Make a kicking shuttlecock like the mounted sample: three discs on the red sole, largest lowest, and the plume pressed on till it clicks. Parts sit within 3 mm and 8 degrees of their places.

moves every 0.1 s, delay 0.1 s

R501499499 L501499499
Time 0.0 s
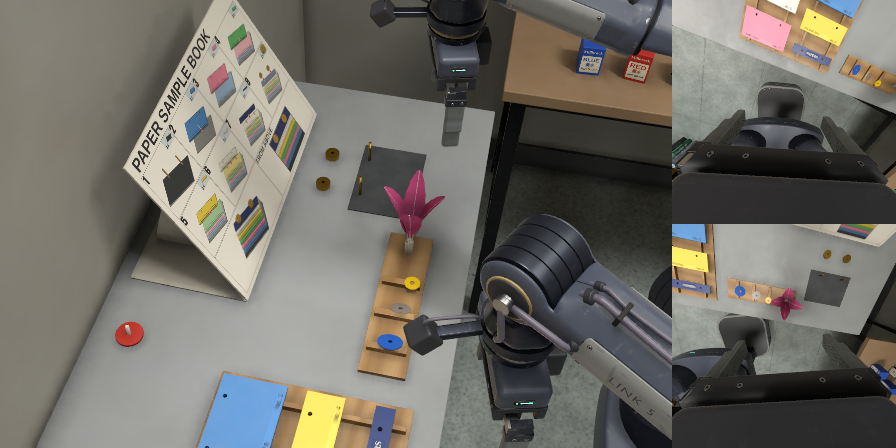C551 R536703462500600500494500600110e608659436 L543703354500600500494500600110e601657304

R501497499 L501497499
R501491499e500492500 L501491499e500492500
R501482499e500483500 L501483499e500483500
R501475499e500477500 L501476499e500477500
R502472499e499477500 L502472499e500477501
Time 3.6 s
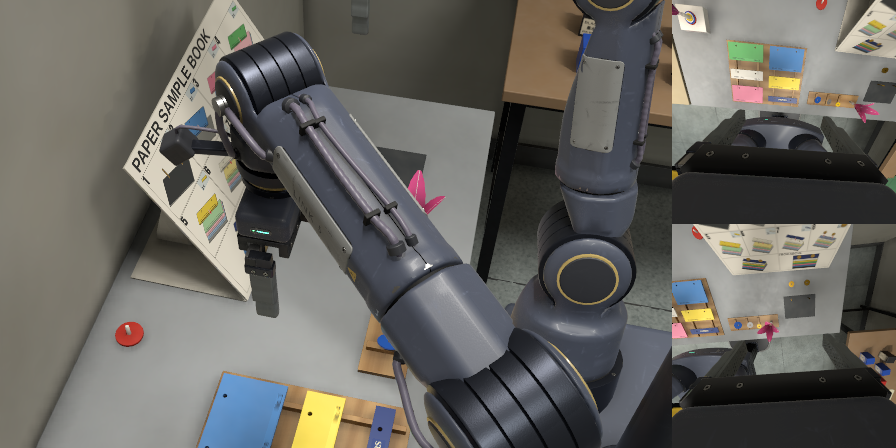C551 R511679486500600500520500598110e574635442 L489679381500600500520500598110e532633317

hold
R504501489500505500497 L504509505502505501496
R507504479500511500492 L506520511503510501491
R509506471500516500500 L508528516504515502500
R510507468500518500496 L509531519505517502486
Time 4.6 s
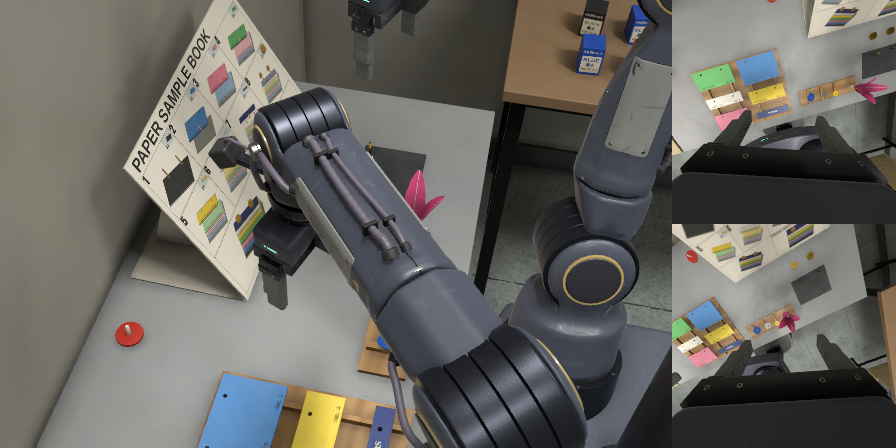C551 R517685466500600500559500581093e591636440 L494700395497599512556492582092e530634318

R510511469499519500495 L509532520506518502495
R511512469499520500500 L510531520507518502500
R511513469500520500496 L511531520507518502495
R510514470500520501500 L511530521506518503500
R509514471500519501495 L511530521506519503495
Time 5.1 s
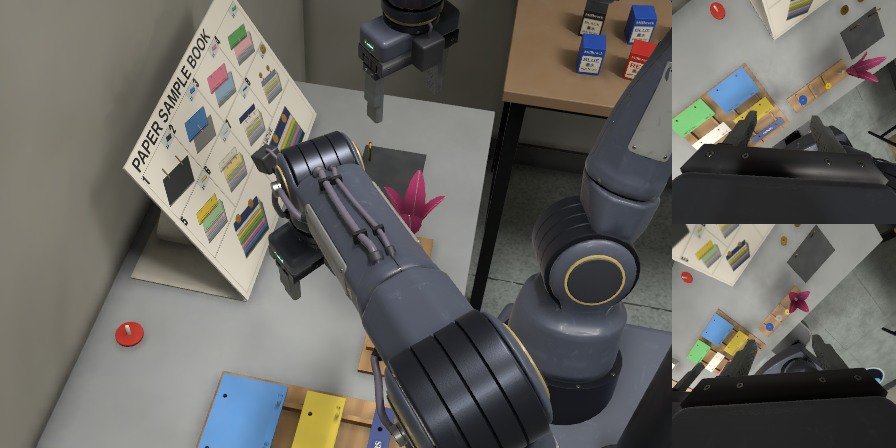C551 R523692451500600500583500555080e600638440 L498717406499597523580487558077e525636322

R509515471499520500500 L511531521506519502500
R509517472499520500496 L511530521506518502495
R509519472500520500500 L512530522506518502500
R509519473500519500495 L512529522506518502495
R509521475500520500500 L512530522506518503500
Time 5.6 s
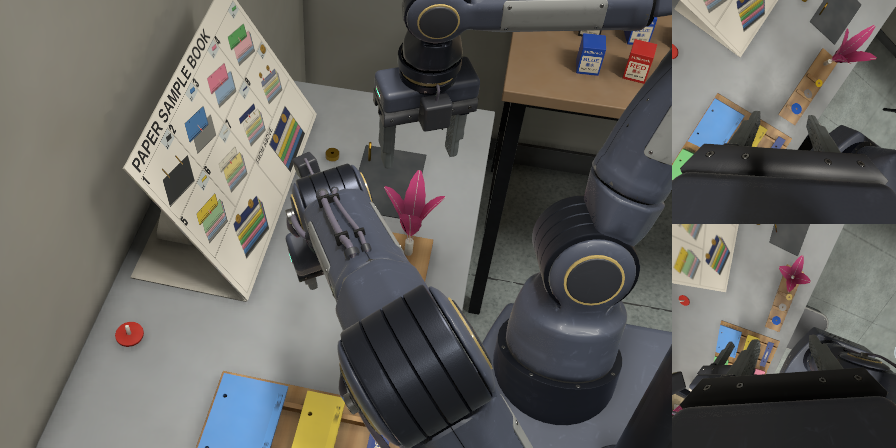C551 R527701436500600500597500523071e605639439 L504733418504595532595487527067e517642331

R508522476499520500496 L512530522506518503495
R507523477499519500500 L514529523506518502500
R506523480500517500500 L513529523506519502495
R505518485500513500500 L513528523506518502500
R504514489500510500500 L515529524507518502495
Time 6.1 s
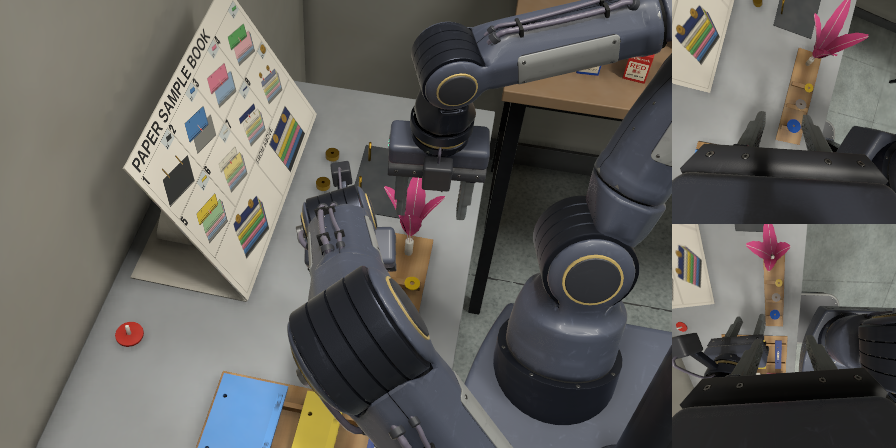C551 R531714424500600500599500486062e606639438 L510751431513591539599490489052e505655345

R502507494 L515528525507518502500
R502502497500502501497 L514527524506518503495
R501499498500500501497 L515526524505518503500
L515523521505516502500
L511517516504512501500
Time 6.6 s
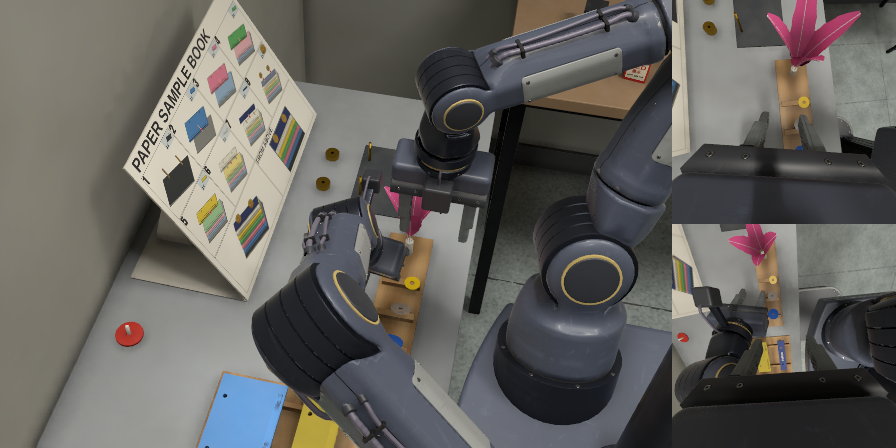C551 R532717422500600500598500479059e606639438 L518765445523588542590497457042e498671357

L508512512504509501500
L504506506
L502501501501501501497
L501499499500500500497
L501499499500500500500
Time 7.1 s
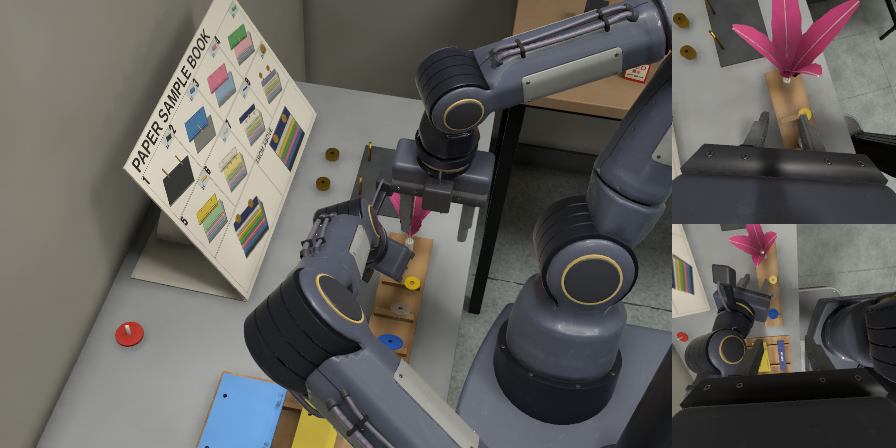C551 R532717422500600500598500480059e606639438 L520770449526587543585500447042e496676360

hold
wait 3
L501499498
R501499497 L501498497
R502498497
hold
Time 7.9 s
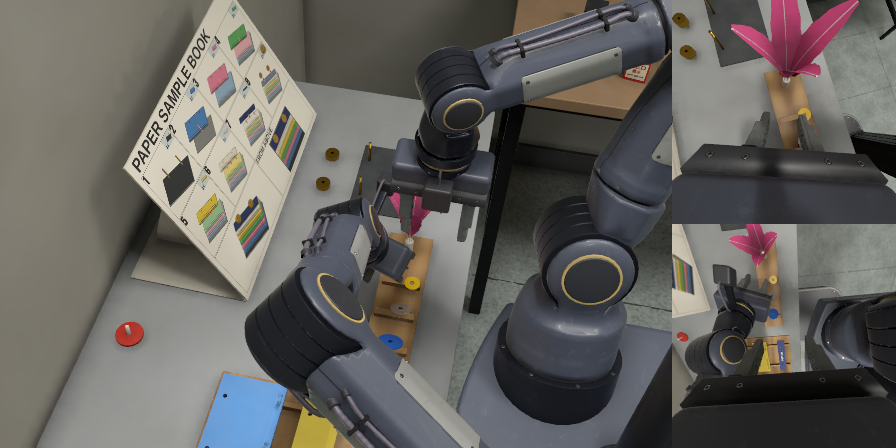C551 R532717422500600500598500480059e606639438 L520770449526587543585500447039e496676359

hold
hold
L504501503504500498500
L507503507508500495497
L509505510511500493500
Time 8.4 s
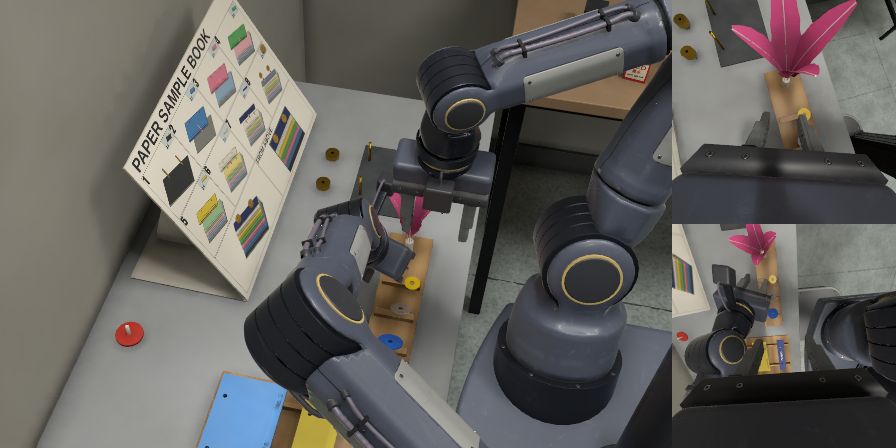C551 R532717422500600500598500480059e607639438 L521770450527586544585500447039e496677359

L509505513513500492500
L510506514514500491496
L510505514514500491496
L510506514513500492500
L510506513511500493500
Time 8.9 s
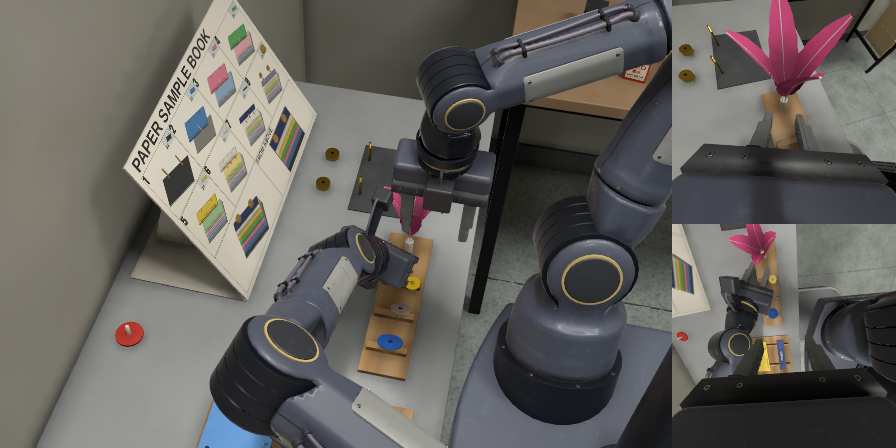C551 R532717422500600500598500480059e607639438 L525773457538569561585500447032e486693355

L510507513508500495500
L509508512505500497496
L509508511
L507508509501500499500
L505504506
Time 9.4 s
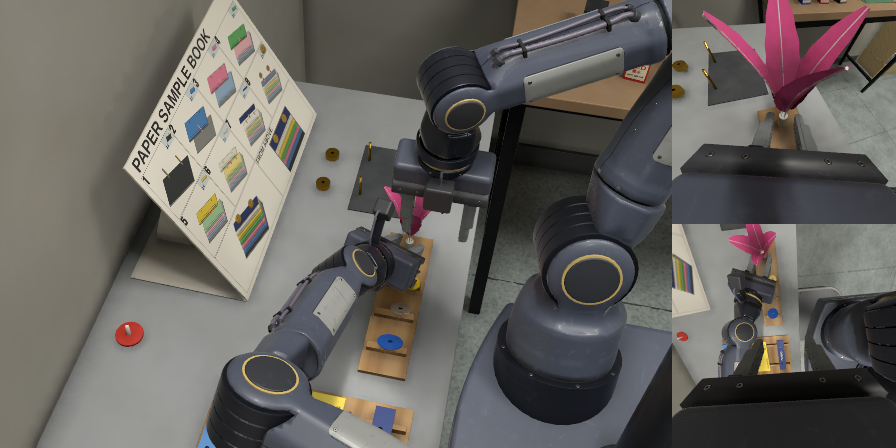C551 R532717422500600500598500480059e607640438 L530778464543558569585500447028e484709356

hold
L501499499
L500500498500499500472
hold
hold
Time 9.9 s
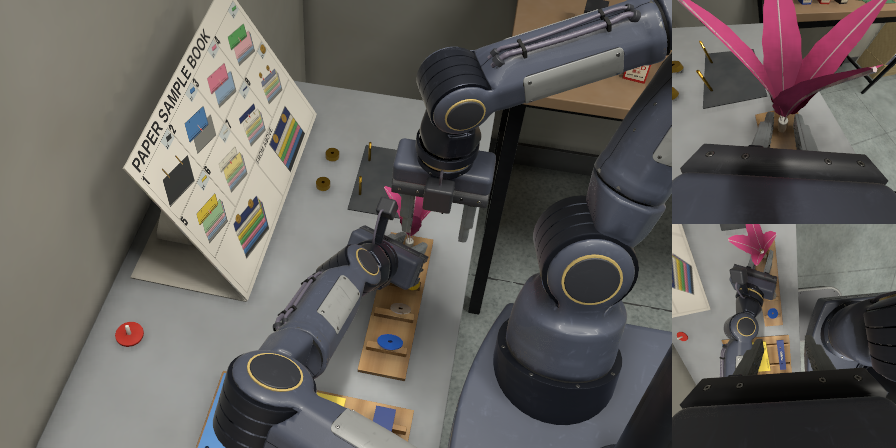C551 R532717422500600500598500480059e607639438 L531779466543557570585500447028e484710358

L501499499
hold
hold
hold
hold
L501490499
